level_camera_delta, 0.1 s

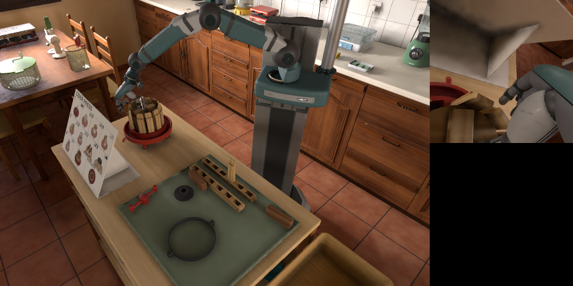R -411 729 1169, 16 98 11, -97 18 -15, 40, tips 15 9 125, 15 84 126, 6 44 74. Base. Camera 1715, -1 63 78, 100 2 0

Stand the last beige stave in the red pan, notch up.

R502505498500500500501t500500500i500500500m500500500 B500500500
